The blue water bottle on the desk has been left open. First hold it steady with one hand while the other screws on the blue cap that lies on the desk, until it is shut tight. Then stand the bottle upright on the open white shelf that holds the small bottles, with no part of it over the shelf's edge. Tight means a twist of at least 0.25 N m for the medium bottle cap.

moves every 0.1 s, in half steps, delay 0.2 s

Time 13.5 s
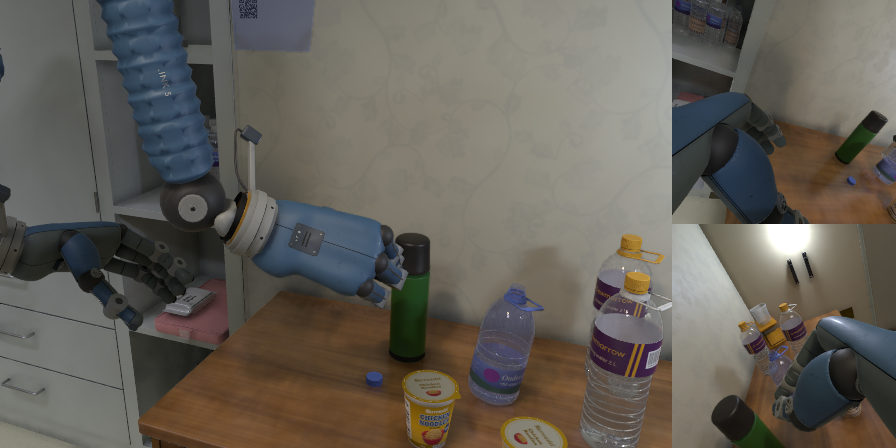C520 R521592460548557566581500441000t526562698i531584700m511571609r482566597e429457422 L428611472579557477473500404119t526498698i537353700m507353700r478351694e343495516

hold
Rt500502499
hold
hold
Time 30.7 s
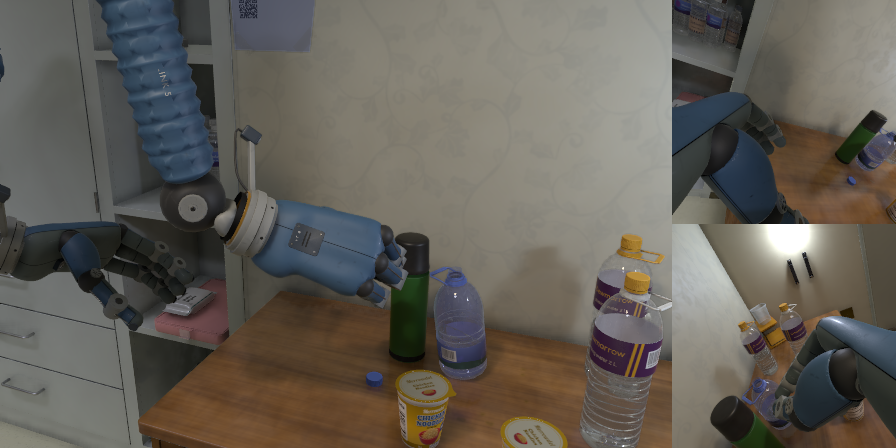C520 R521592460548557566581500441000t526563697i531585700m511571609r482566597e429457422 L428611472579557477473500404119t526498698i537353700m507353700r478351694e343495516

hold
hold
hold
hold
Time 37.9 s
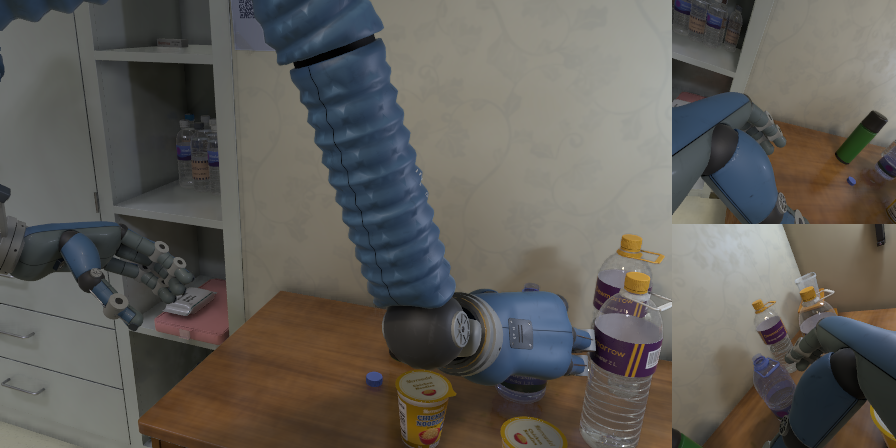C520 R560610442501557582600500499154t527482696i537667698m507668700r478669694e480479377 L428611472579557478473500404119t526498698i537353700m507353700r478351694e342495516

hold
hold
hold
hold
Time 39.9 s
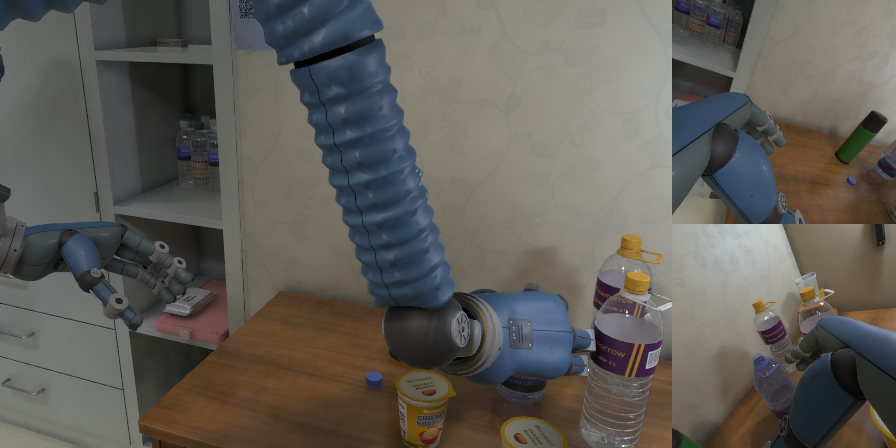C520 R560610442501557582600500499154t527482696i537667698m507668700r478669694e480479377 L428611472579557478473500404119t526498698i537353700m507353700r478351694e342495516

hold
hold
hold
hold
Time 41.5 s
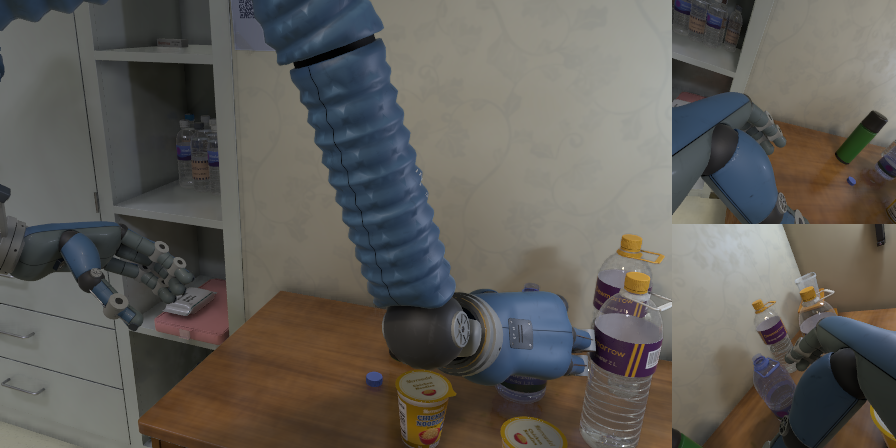C520 R560610442501557582600500499154t527482696i537667698m507668700r478669694e480479377 L428611472579557478473500404119t526498698i537353700m507353700r478351694e342495516

hold
hold
hold
hold
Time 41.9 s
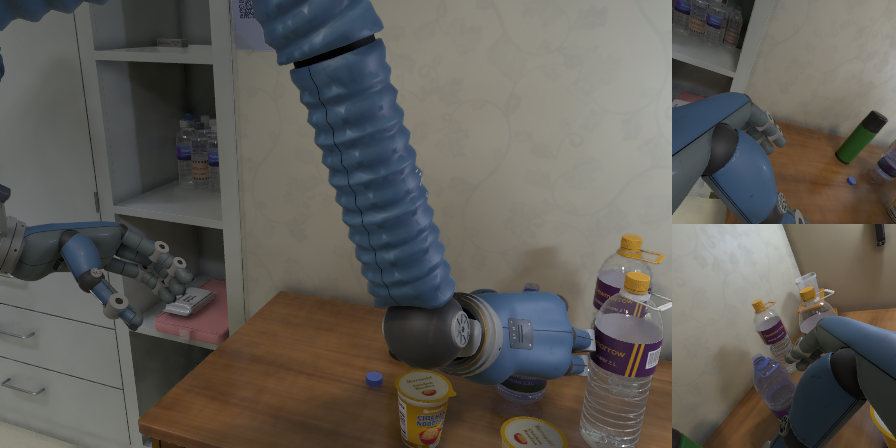C520 R560610442501557582600500499154t527482696i537667698m507668700r478669694e480479377 L428611472579557478473500404119t526498698i537353700m507353700r478351694e342495516

hold
hold
hold
hold
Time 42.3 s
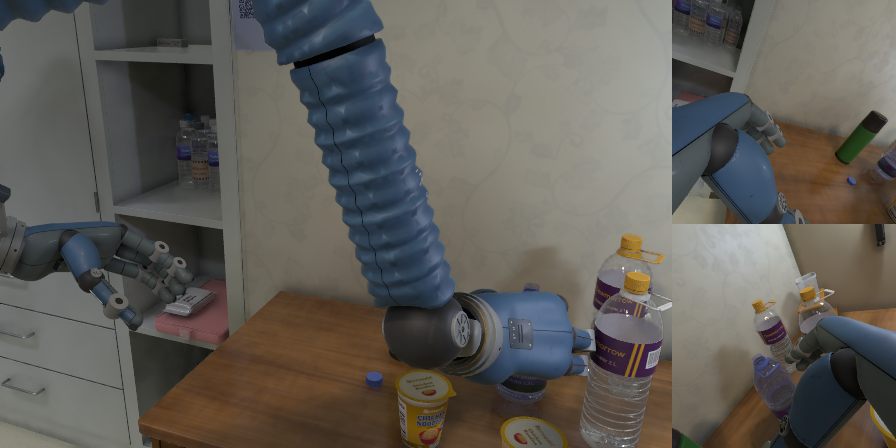C520 R560610442501557582600500499154t527482696i537667698m507668700r478669694e480479377 L428611472579557478473500404119t526498698i537353700m507353700r478351694e342495516

hold
hold
hold
hold
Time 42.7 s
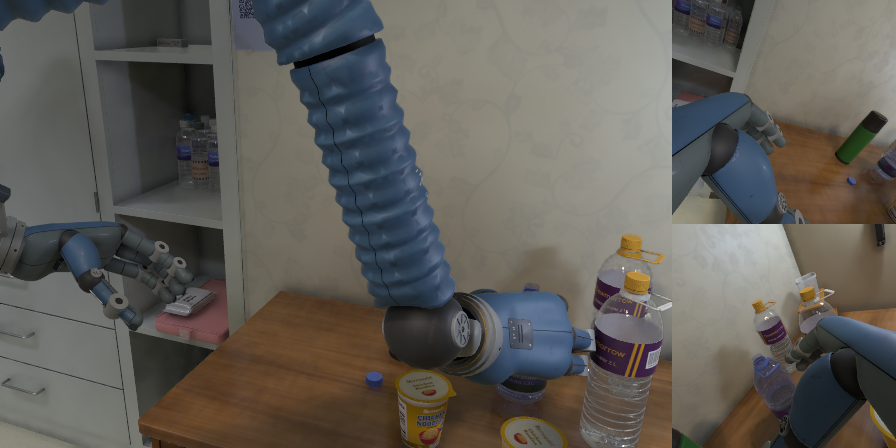C520 R560610442501557582600500499154t527482696i537667698m507668700r478669694e480479377 L428611472579557478473500404119t526498698i537353700m507353700r478351694e342495516

hold
hold
hold
hold
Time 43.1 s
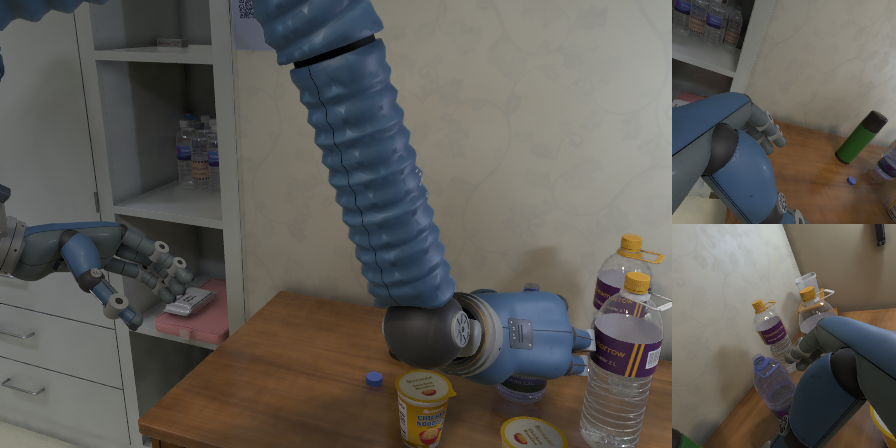C520 R560610442501557582600500499154t527482696i537667698m507668700r478669694e480479377 L428611472579557478473500404119t526498698i537353700m507353700r478351694e342495516

hold
hold
hold
hold
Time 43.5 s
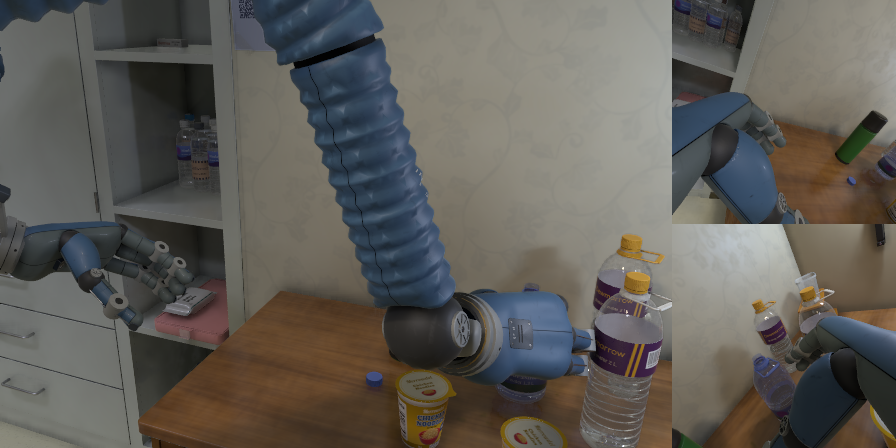C520 R560610442501557582600500499154t527482696i537667698m507668700r478669694e480479377 L428611472579557478473500404119t526498698i537353700m507353700r478351694e342495516

hold
hold
hold
hold
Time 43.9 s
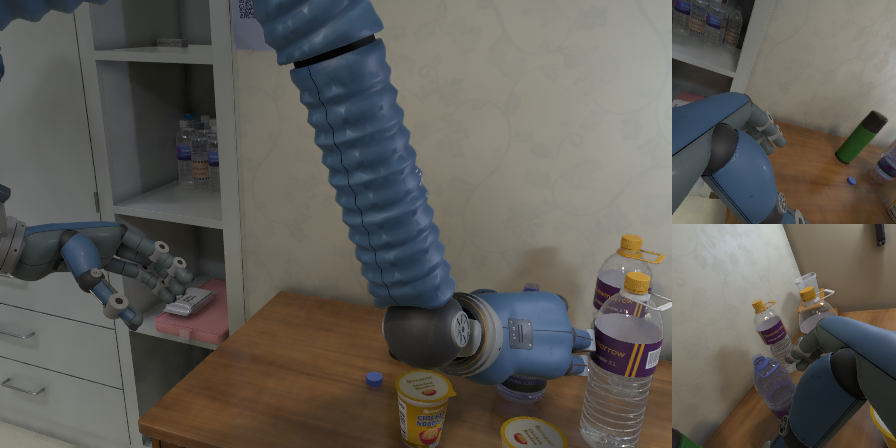C520 R560610442501557582600500499154t527482696i537667698m507668700r478669694e480479377 L428611472579557478473500404119t526498698i537353700m507353700r478351694e342495516

hold
hold
hold
hold
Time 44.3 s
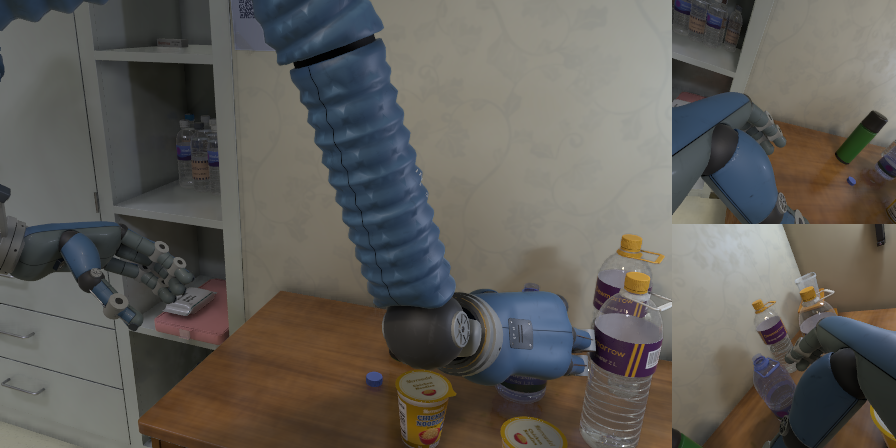C520 R560610442501557582600500499154t527482696i537667698m507668700r478669694e480479377 L428611472579557478473500404119t526498698i537353700m507353700r478351694e342495516

hold
hold
hold
hold
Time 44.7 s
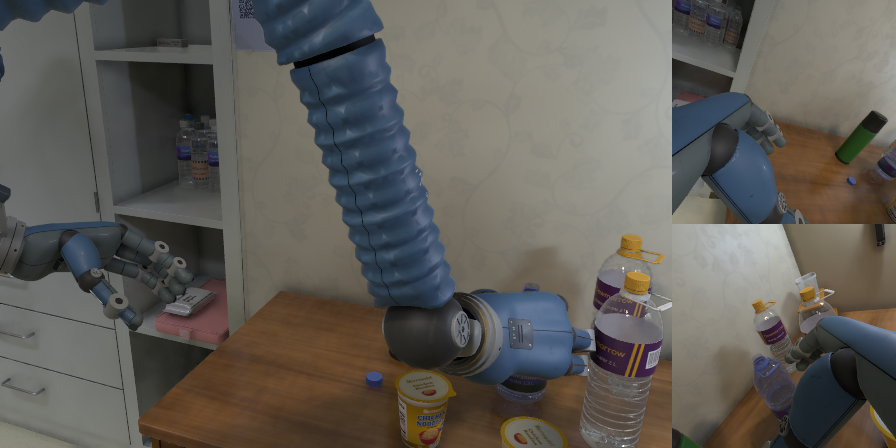C520 R560610442501557582600500499154t527482696i537667698m507668700r478669694e480479377 L428611472579557478473500404119t526498698i537353700m507353700r478351694e342495516

hold
hold
hold
hold
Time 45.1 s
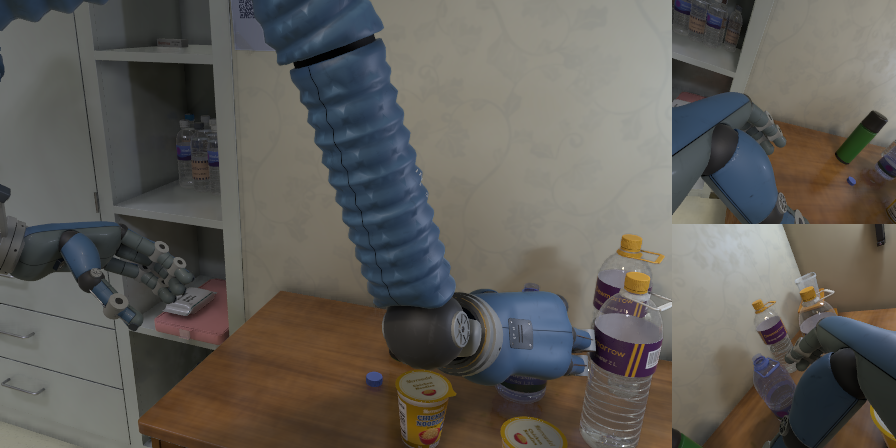C520 R560610442501557582600500499154t527482696i537667698m507668700r478669694e480479377 L428611472579557478473500404119t526498698i537353700m507353700r478351694e342495516

hold
hold
hold
hold
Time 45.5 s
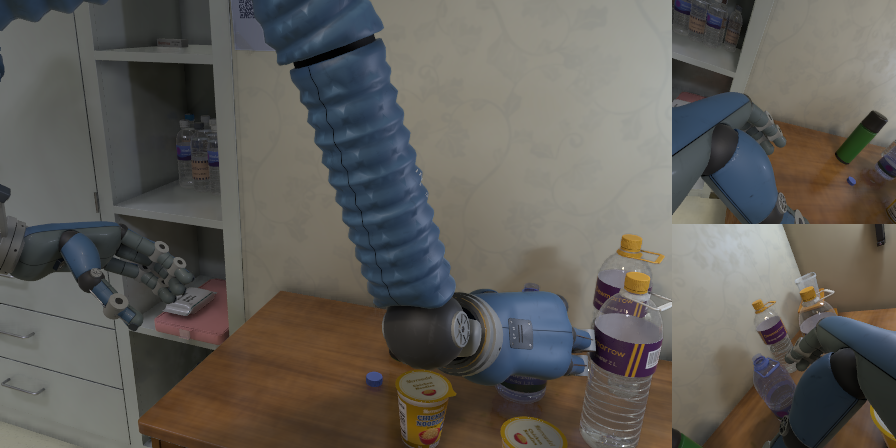C520 R560610442501557582600500499154t527482696i537667698m507668700r478669694e480479377 L428611472579557478473500404119t526498698i537353700m507353700r478351694e342495516

hold
hold
hold
hold
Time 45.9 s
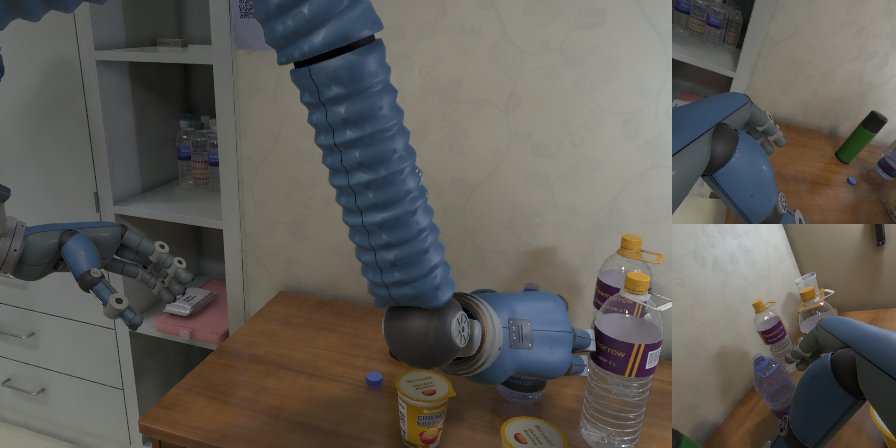C520 R560610442501557582600500499154t527482696i537667698m507668700r478669694e480479377 L428611472579557478473500404119t526498698i537353700m507353700r478351694e342495516

hold
hold
hold
hold
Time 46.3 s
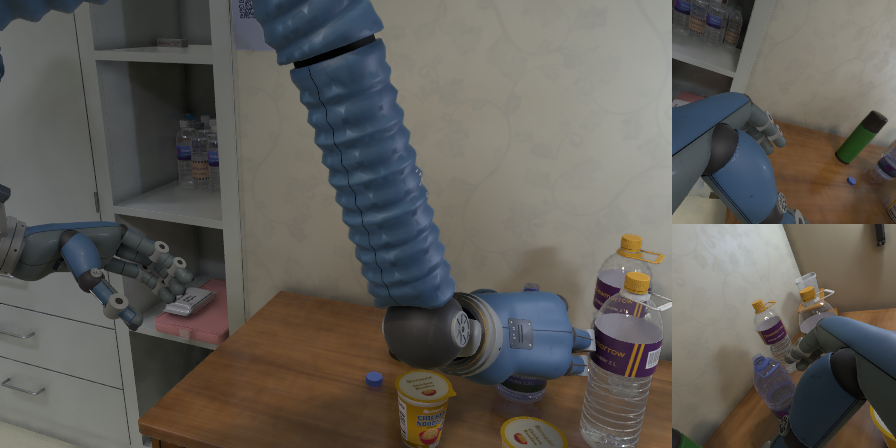C520 R560610442501557582600500499154t527482696i537667698m507668700r478669694e480479377 L428611472579557478473500404119t526498698i537353700m507353700r478351694e342495516

hold
hold
hold
hold
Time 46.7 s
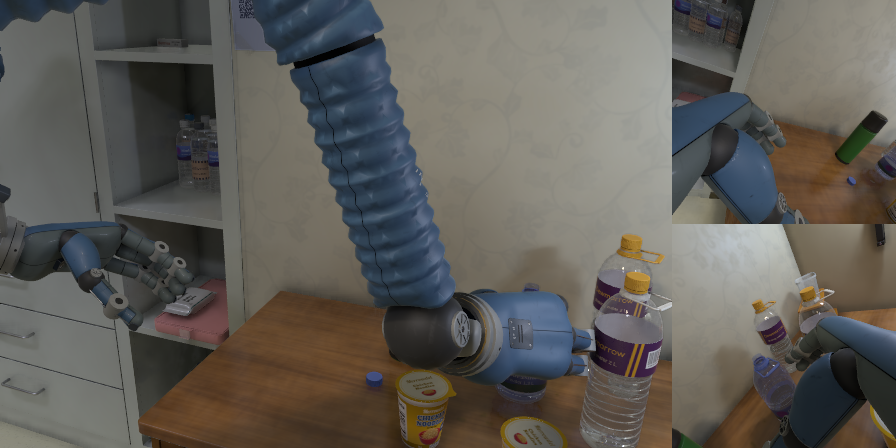C520 R560610442501557582600500499154t527482696i537667698m507668700r478669694e480479377 L428611472579557478473500404119t526498698i537353700m507353700r478351694e342495516

hold
hold
hold
hold
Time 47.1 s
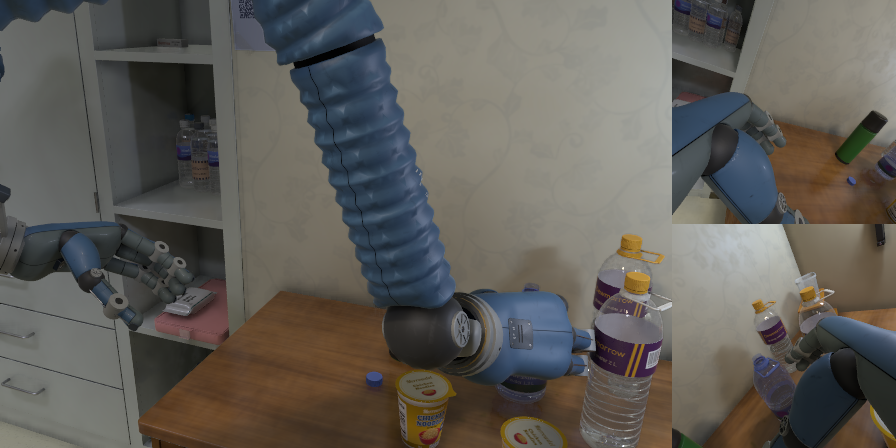C520 R560610442501557582600500499154t527482696i537667698m507668700r478669694e480479377 L428611472579557478473500404119t526498698i537353700m507353700r478351694e342495516

hold
hold
hold
hold
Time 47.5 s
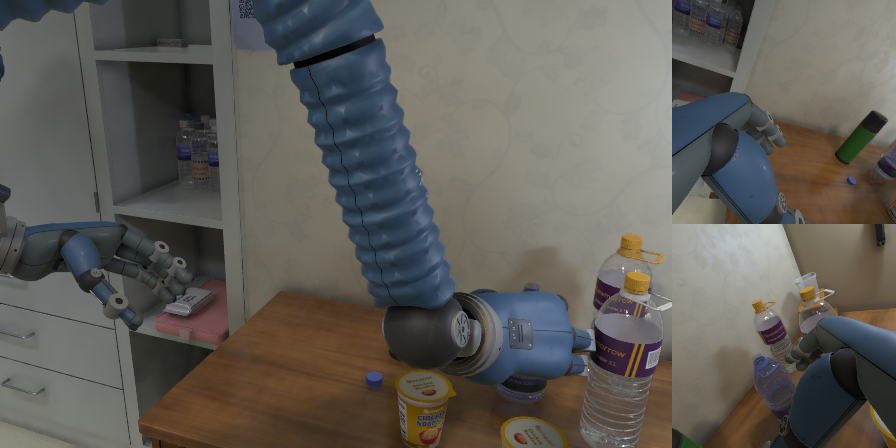C520 R560610442501557582600500499154t527482696i537667698m507668700r478669694e480479377 L428611472579557478473500404119t526498698i537353700m507353700r478351694e342495516

hold
hold
hold
hold
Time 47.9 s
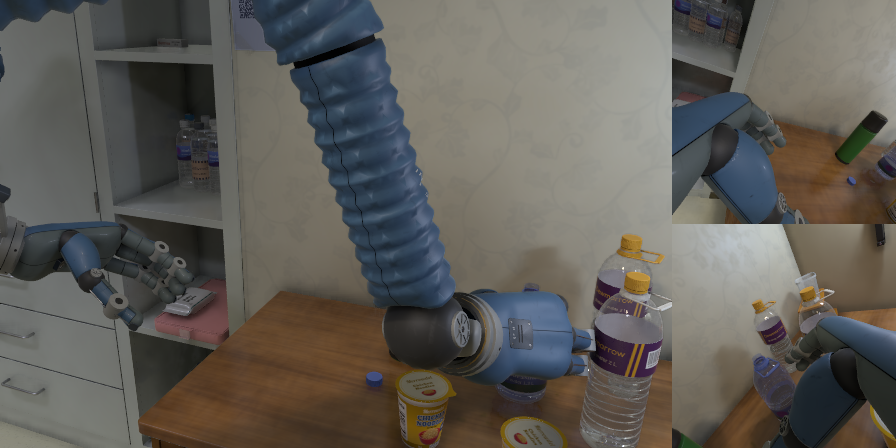C520 R560610442501557582600500499154t527482696i537667698m507668700r478669694e480479377 L428611472579557478473500404119t526498698i537353700m507353700r478351694e342495516

hold
hold
hold
hold
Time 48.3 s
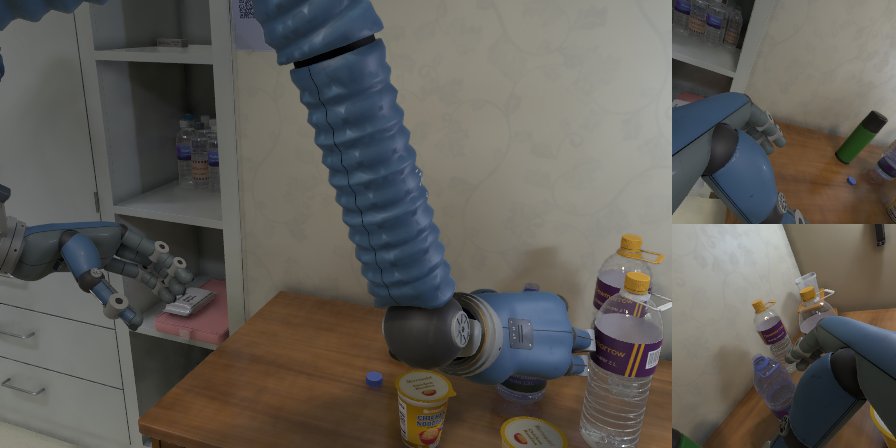C520 R560610442501557582600500499154t527482696i537667698m507668700r478669694e480479377 L428611472579557478473500404119t526498698i537353700m507353700r478351694e342495516

hold
hold
hold
hold
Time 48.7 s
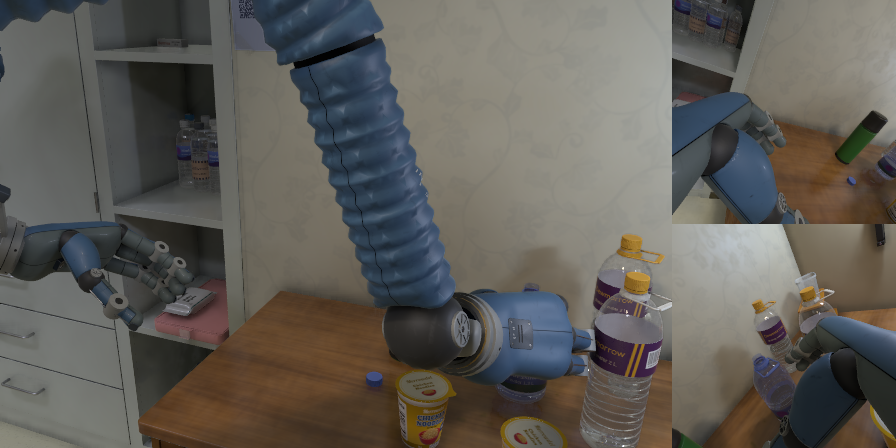C520 R560610442501557582600500499154t527482696i537667698m507668700r478669694e480479377 L428611472579557478473500404119t526498698i537353700m507353700r478351694e342495516

hold
hold
hold
hold
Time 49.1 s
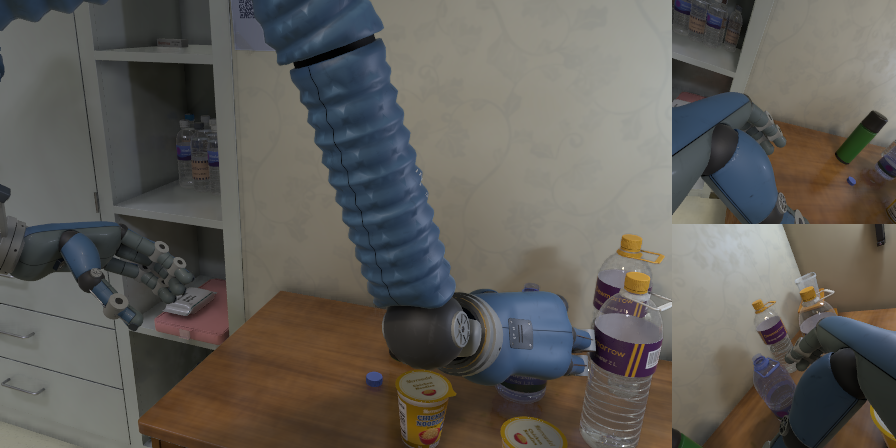C520 R560610442501557582600500499154t527482696i537667698m507668700r478669694e480479377 L428611472579557478473500404119t526498698i537353700m507353700r478351694e342495516

hold
hold
hold
hold
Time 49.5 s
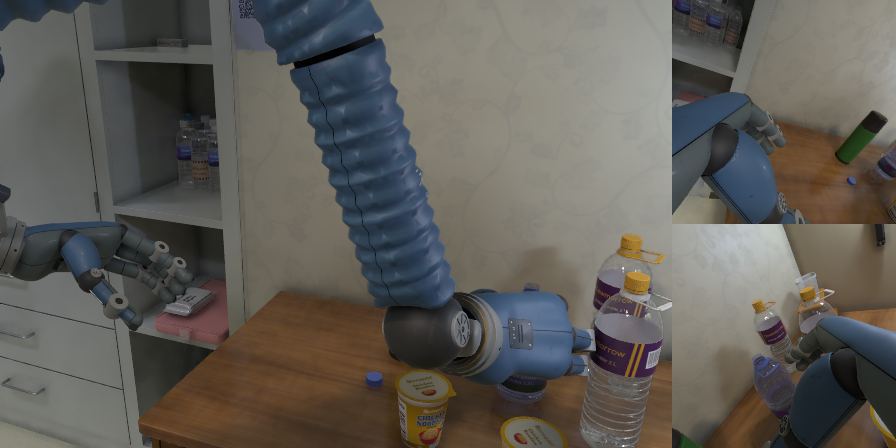C520 R560610442501557582600500499154t527482696i537667698m507668700r478669694e480479377 L428611472579557478473500404119t526498698i537353700m507353700r478351694e342495516

hold
hold
hold
hold
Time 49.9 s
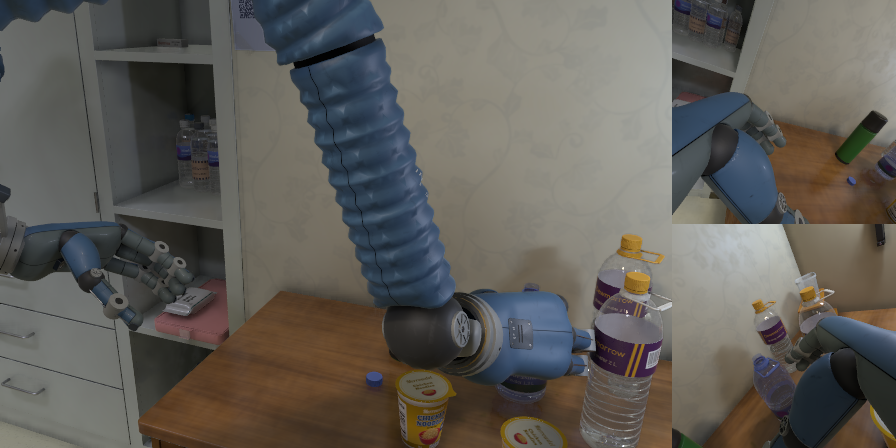C520 R560610442501557582600500499154t527482696i537667698m507668700r478669694e480479377 L428611472579557478473500404119t526498698i537353700m507353700r478351694e342495516

hold
hold
hold
hold
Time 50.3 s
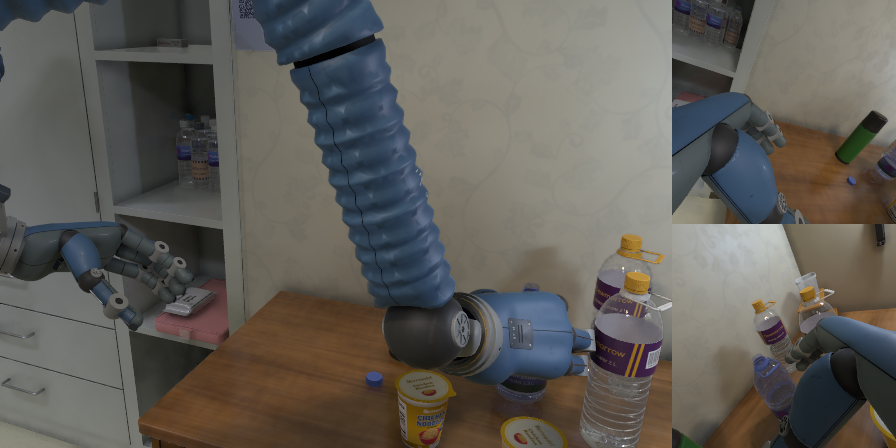C520 R560610442501557582600500499154t527482696i537667698m507668700r478669694e480479377 L428611472579557478473500404119t526498698i537353700m507353700r478351694e342495516

hold
hold
R496496500500512500500t500516502i500492501m500492500r500492500e492508527
R495498498500524500500t500519502i500488501m500488500r500488500
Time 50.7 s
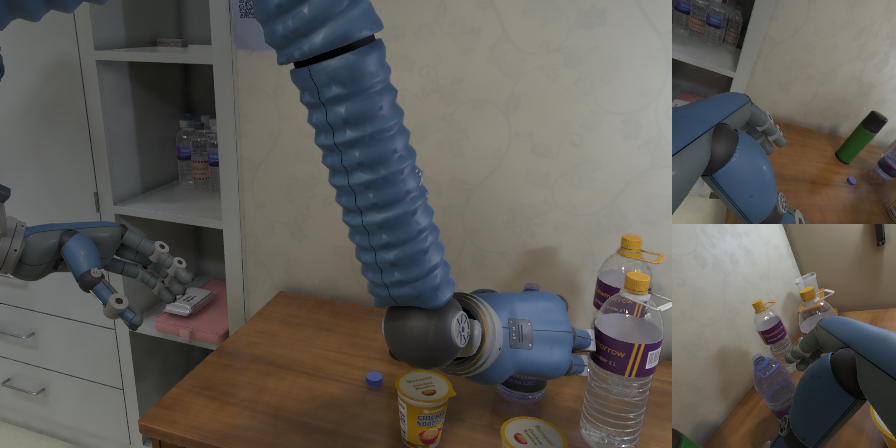C520 R560610442501557582600500499154t527482696i537667698m507668700r478669694e480479377 L428611472579557478473500404119t526498698i537353700m507353700r478351694e342495516

R491498499500538500500t500517502i500488501m500488500r500489500
R491500499500548500500t500513500i500488500m500488500r500489500
R491500499500552500500t500505500i500488500m500488500r500488500
R491502499500554500500t500505500i500489500m500488500r500488500
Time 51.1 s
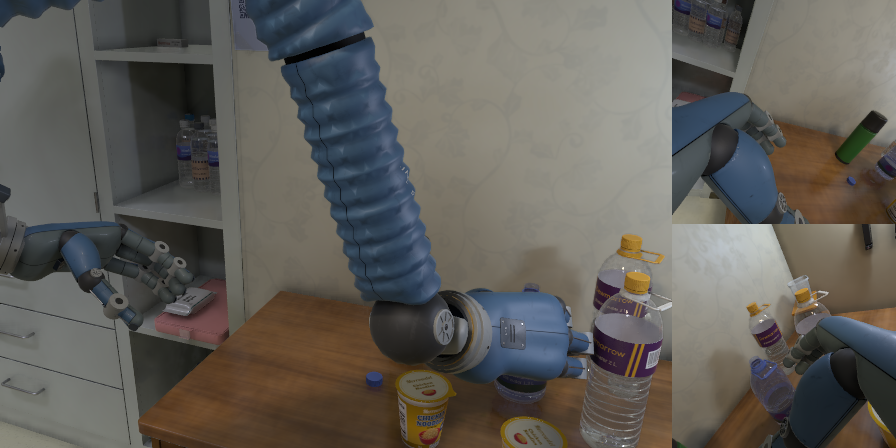C520 R560610442508557582599500490131t527500698i537656700m507657699r478658694e477478381 L428611472579557478473500404119t526498698i537353700m507353700r478351694e342495516

R490504498500552500500t500504500i500499500m500499500r500493500
R491504499500552500500t500512500i500498500m500499500r500496500e434518606
R494504502498552501500t500502500i500498500m500499500e426524609
R497506508498552501500t500507500i500492500m500494500
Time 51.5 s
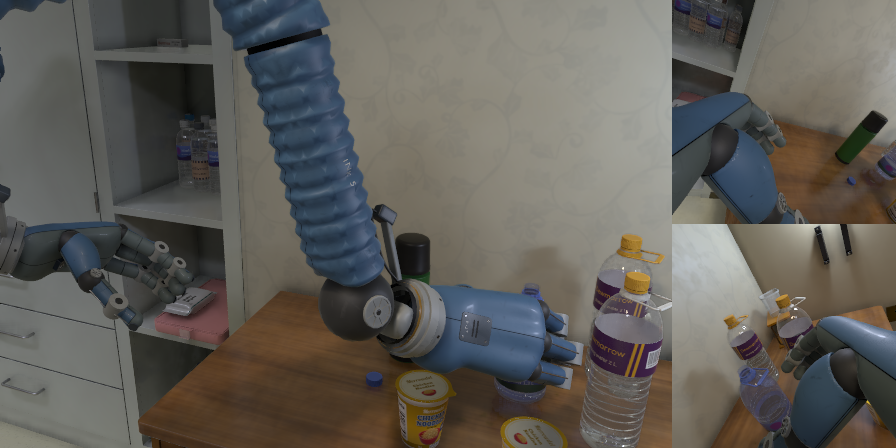C520 R561610441530557576593500463111t527507698i537643700m507644699r478645694e470477395 L428611472579557477473500404119t526498698i537353700m507353700r478351694e342495516

R510516524500542500500t500497500i500499500m500499500
R526526541500530500500t500496500m500498500
R543538556
R553542565t500496500i500501500m500499500
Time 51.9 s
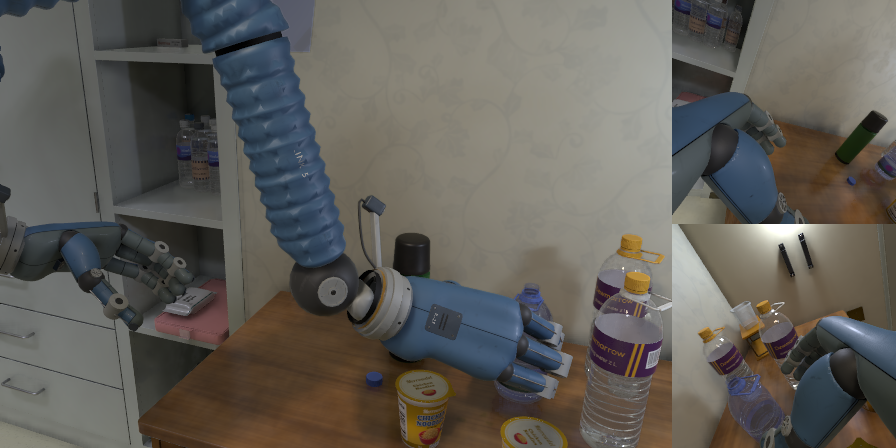C520 R562612441549558566580500440101t527514698i537639700m507642700r478643694e459479409 L428611472579557478473500404119t526498698i537353700m507353700r478351694e343495516

R550540563
R546534559
R539528551
R534522544
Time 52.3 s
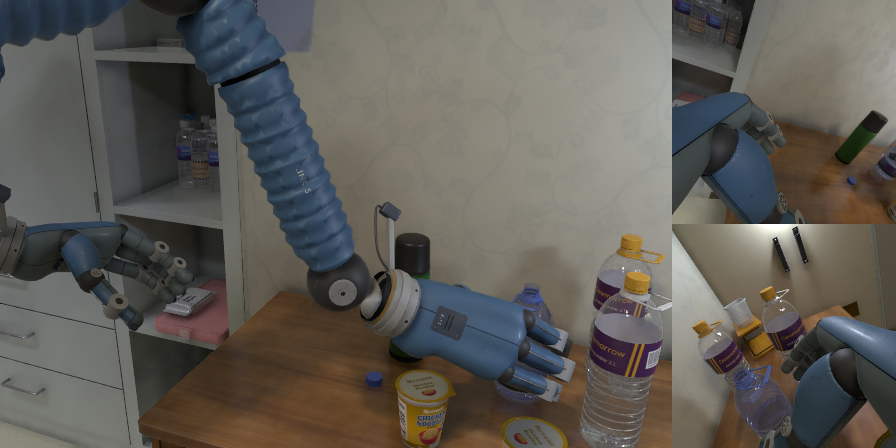C520 R570618450553558562576501435108t526508698i537642700m507642700r478643694e457489415 L428611472579558478473500404119t526498698i537353700m507353700r478351694e343495516

R523514529
R513506516
hold
R498496501
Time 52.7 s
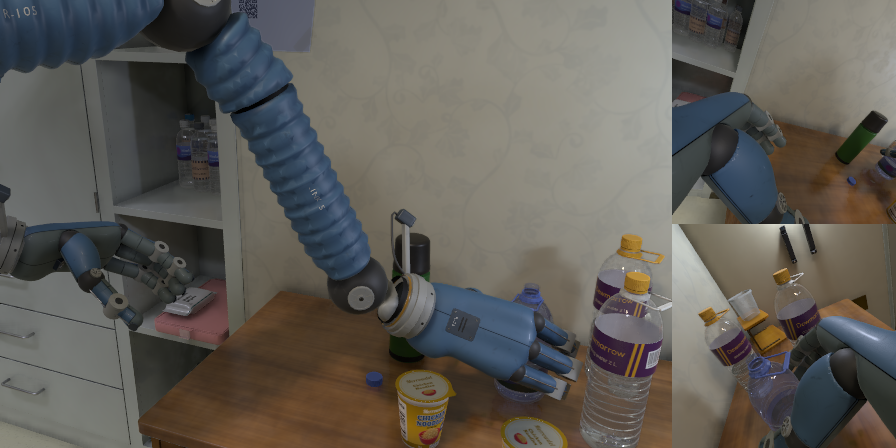C520 R576623457553558562576501435108t527508698i537642700m507642699r478643694e458498417 L428611472579558478473500404119t526498698i537353700m507353700r478351694e343495516

hold
hold
Rt500504500i500495500m500495500r500495500
hold
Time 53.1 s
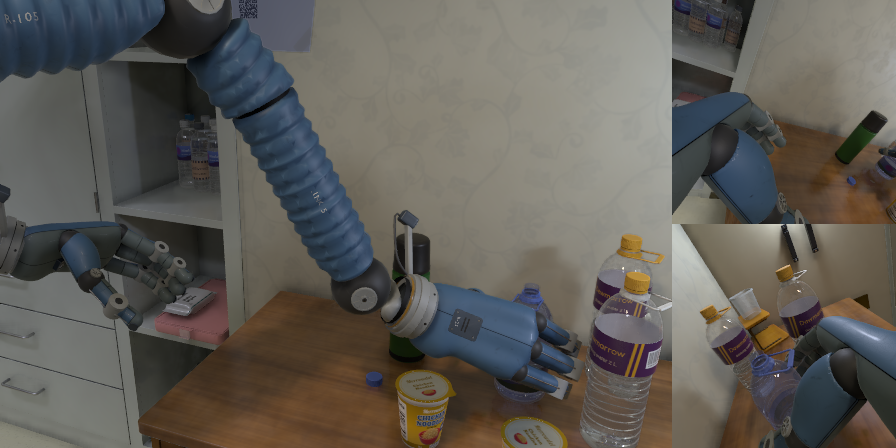C520 R576623458553558562576500435108t527508698i537642700m507642699r478643694e457499417 L428611472579558478473500404119t526498698i537353700m507353700r478351694e343495516

Rm500495500r500495500
Rt500504500i500495500m500495500r500495500
Ri500495500m500495500r500495500
Rt500504500i500495500m500495500r500495500
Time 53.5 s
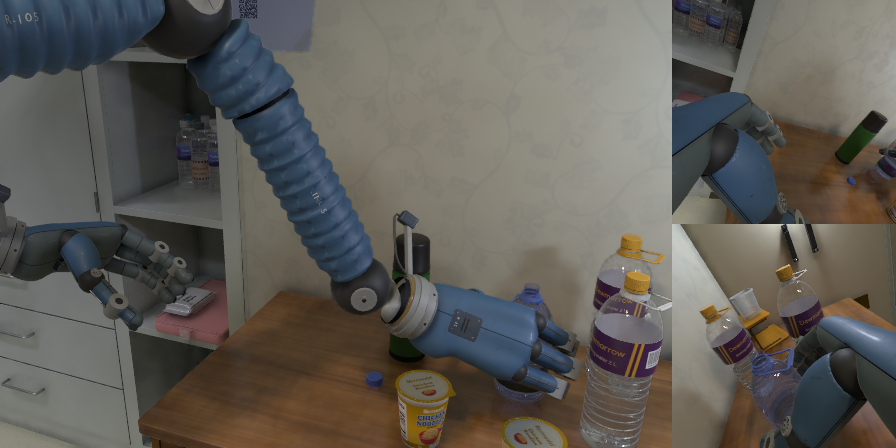C520 R576624458553558562576500435100t527511698i537637700m507637700r478638694e457499417 L428611472579557477473500404119t526498698i537353700m507353700r478351694e343495516

Rt500504500i500495500m500495500r500495500
Rt500504500i500495500m500495500r500495500
Rt500504500i500495500m500495500r500495500
Rt500504500i500495500m500495500r500495500
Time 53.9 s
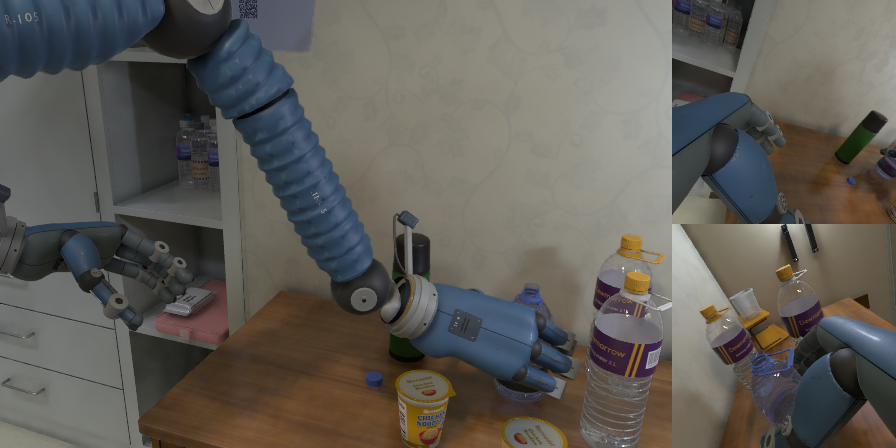C520 R576624458553558562576500435090t527516698i537632700m507631700r478632694e457499417 L428611472579557477473500404119t526498698i537353700m507353700r478351694e343495516

Rt500504500i500495500m500495500r500495500
Rt500504500i500495500m500495500r500495500
Rt500504500i500499500m499500500r500495500
Rt500504500i500501500r500495500
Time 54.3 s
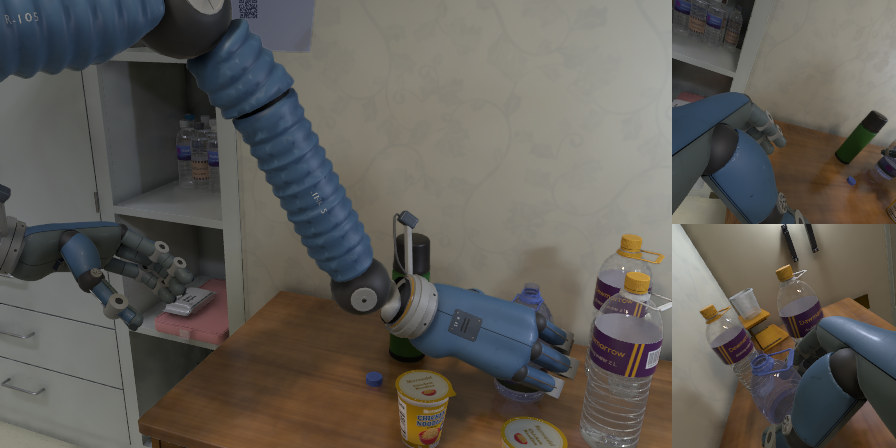C520 R576624458553558562576500435080t527520698i537626700m508626700r478626694e457499417 L428611472579557477473500404119t526498698i537353700m507353700r478351694e343495516

Rt500505500r500495500
Ri500496500m500497500
Rt500511499i500491499m501494499
Rt501519497i500487498m501492498
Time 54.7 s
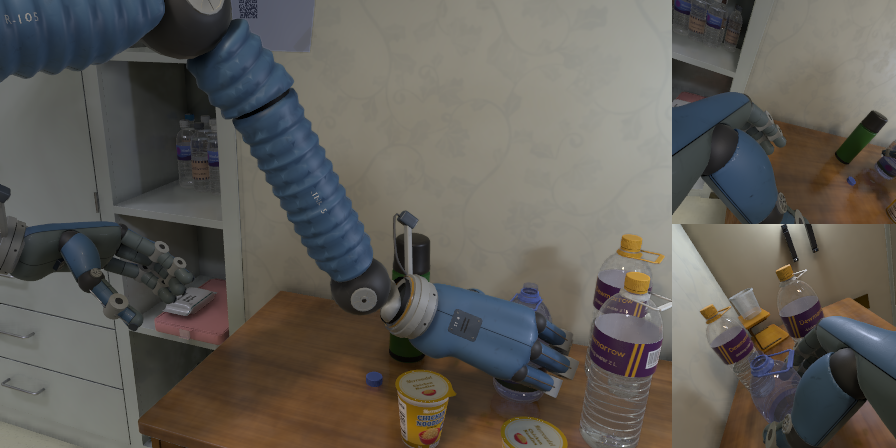C520 R576624458553558562576500435075t527524698i537625700m507626700r478619694e457499417 L428611472579557477473500404119t526498698i537353700m507353700r478351694e343495516

Rt501521497
Rt501522497i500487499m500492499r500498500
hold
hold
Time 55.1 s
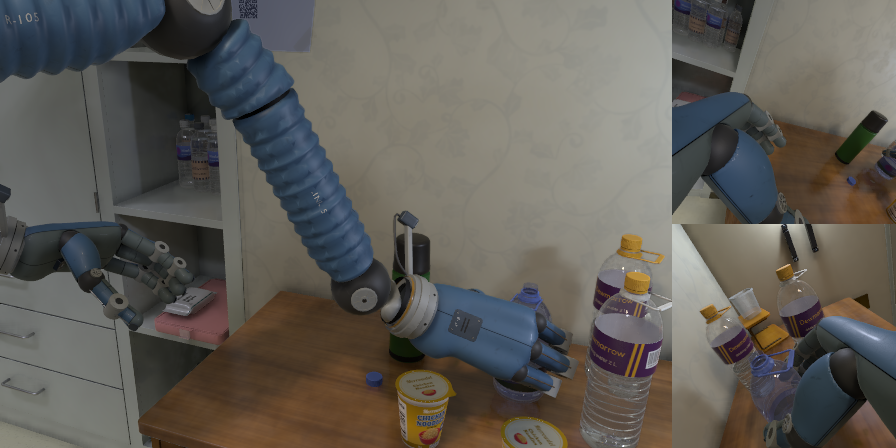C520 R576624458553558562576500435071t527526698i537622699m507623699r478618694e457499417 L428611472579558478473500404119t526498698i537353700m507353700r478351694e343495516

Ri500487498m500492498r500497499
hold
hold
R493480499
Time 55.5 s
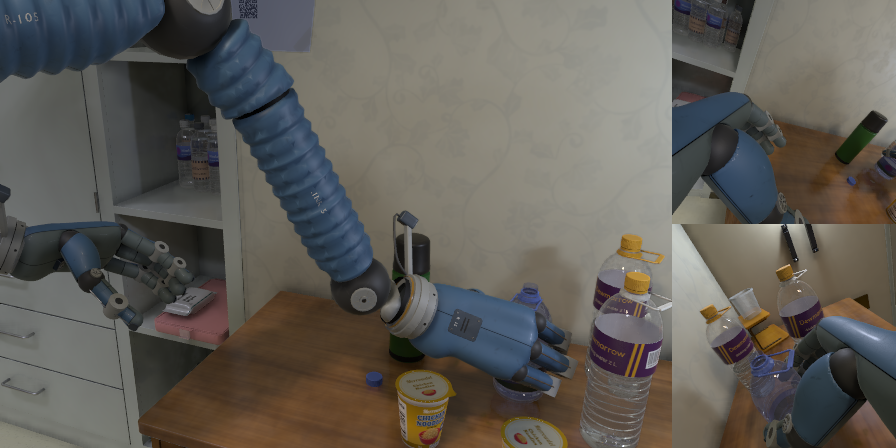C520 R576624458553558562576500435071t527526698i537621700m507623700r478617694e457499417 L428611472579557477473500404119t526498698i537353700m507353700r478351694e343495516

R487464499
R468446501499494498500
R445434504499488498500
R419432504500482500500e485426495
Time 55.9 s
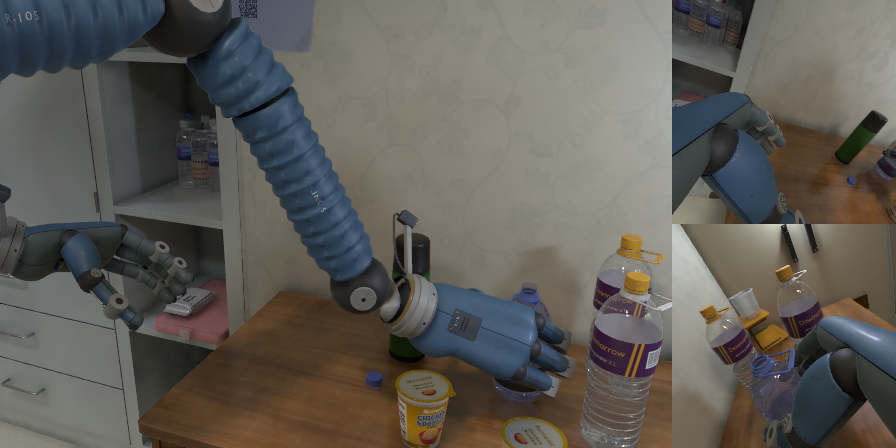C520 R576623458553558562576500435071t526526698i537621700m507623700r478616693e457498417 L428611472579558477473500404119t526498698i537353700m507353700r478351694e343495516

R398438504500476500500e487424490
R381452506500472500500e487434490
R369468509500470500500e490448491
R363484510503468501500e492462492
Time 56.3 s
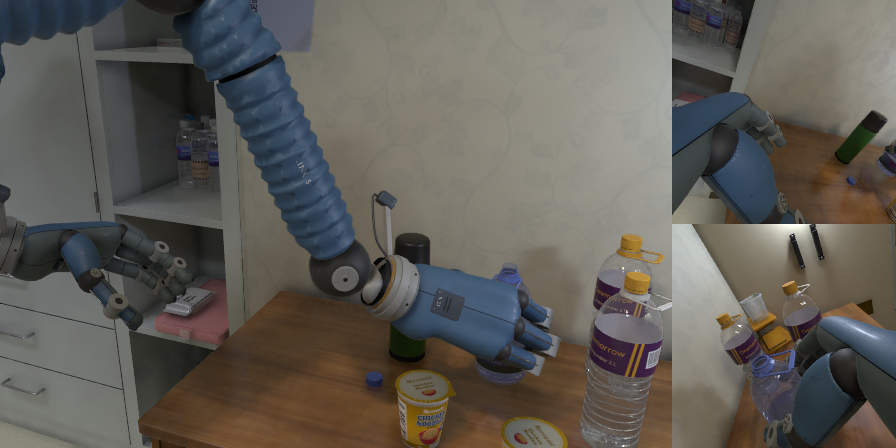C520 R566614459549558565580499440071t526526698i537621700m507623700r478616693e455486417 L428611472579557477473500404119t526498698i537353700m507353700r478351694e342495516

R359492511503468501500e495474493
R359494511503468501500e494480496
R357496510501468502500e491484499
R359494511501468502500e492488501
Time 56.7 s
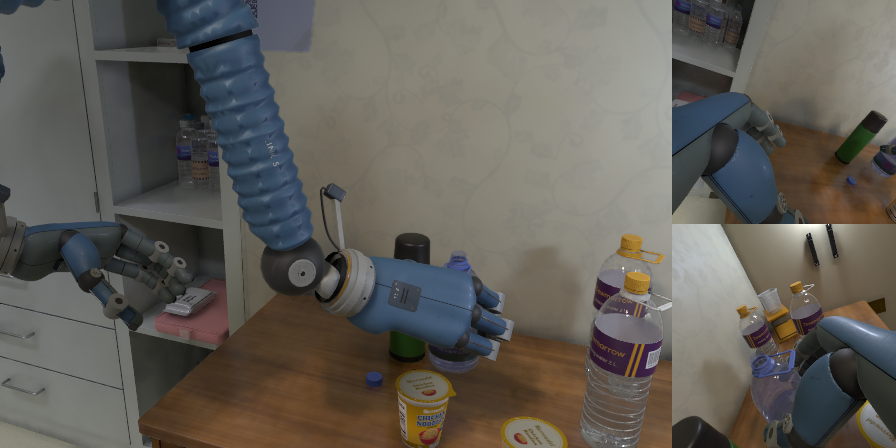C520 R546611460539558572588499453071t526526698i537621700m507623700r478616693e452477416 L428611472579557477473500404119t526498698i537353700m507353700r478351694e343495516

R359494511501468502500e489488505
R359494511501468502500e490496506
R361494510503468501500t502523497i499488498r500499500e486500512
R361494510503468503500e486502512
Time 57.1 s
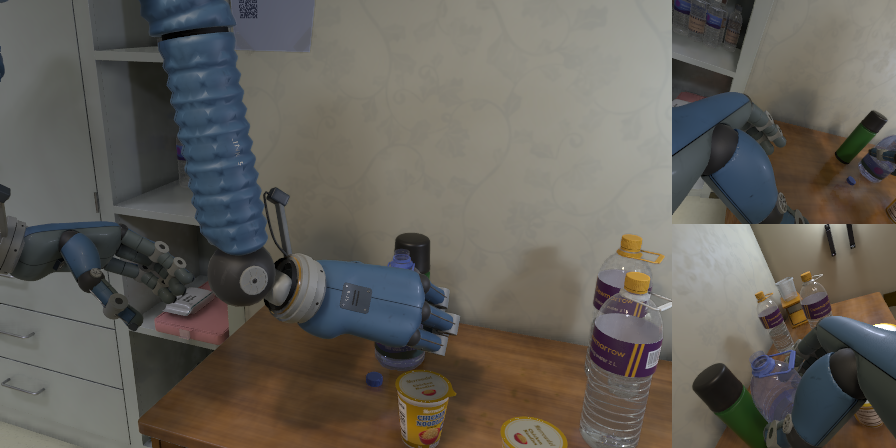C520 R525611462527558577594499467071t526526698i537621700m507623700r478616693e449474416 L428611472579557477473500404119t526498698i537353700m507353700r478351694e343495516

R364496512503468503500e485506515
R364496512501470502500e483508516
R368500512501470502500e479512522
R376508511501474502500
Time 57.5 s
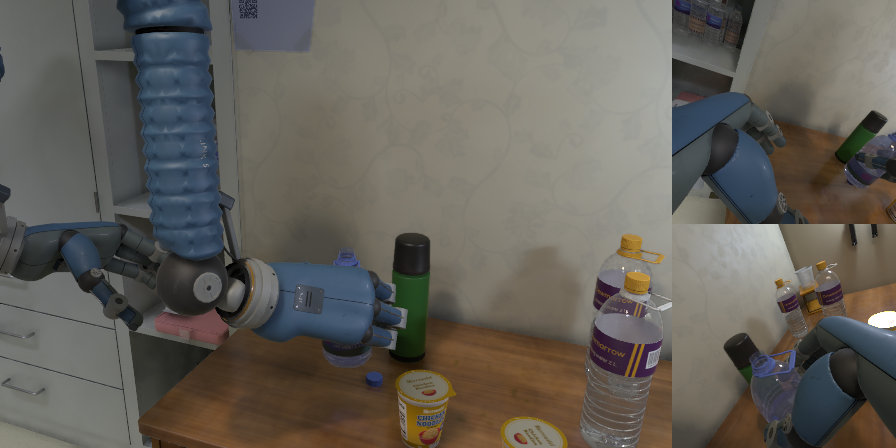C520 R504611464515558580598499482071t526526698i537621700m507623700r478616693e446473419 L428611472579557477473500404119t526498698i537353700m507353700r478351694e343495516

R389518510501480502500
R407530506503486501500
R424538504
R435542506
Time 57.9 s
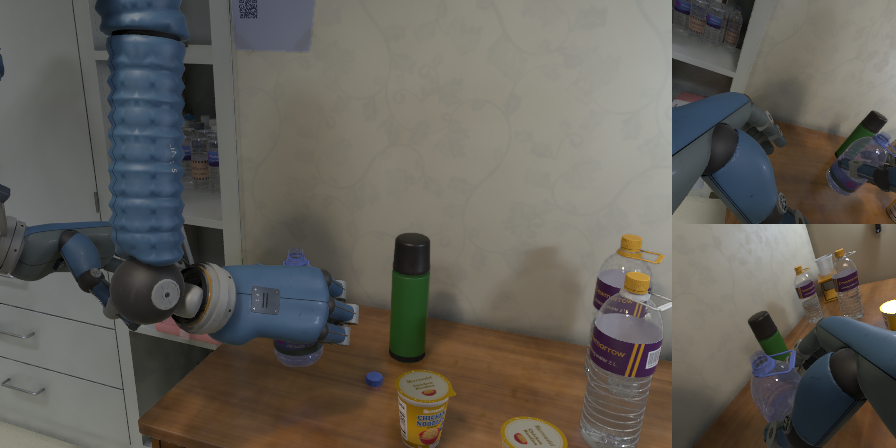C520 R483613465504558581600499496071t526526698i537621700m507623700r478616693e441476424 L428611472579557477473500404119t526498698i537353700m507353700r478351694e343495516

R445542504
R458538503
R472532501e495542515
R486520502
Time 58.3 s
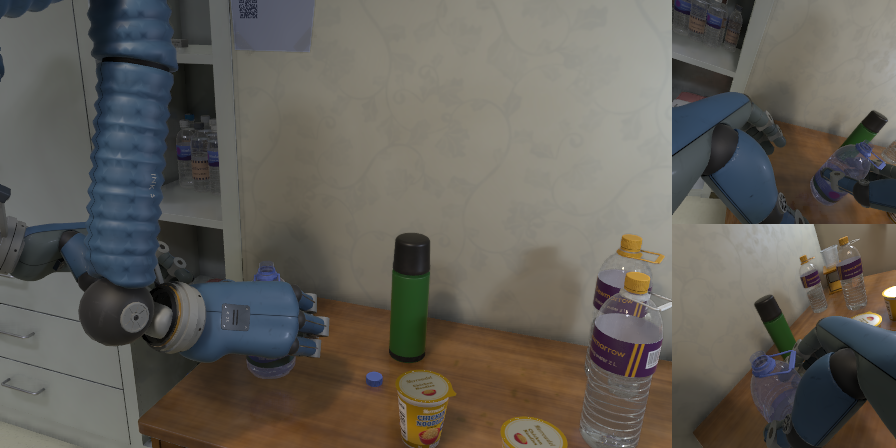C520 R474618466502557582600499498071t526526698i537621700m507623700r478616693e441482427 L428611472579558478473500404119t526498698i537353700m507353700r478351694e343495516

R494510500499498503500
hold
hold
hold
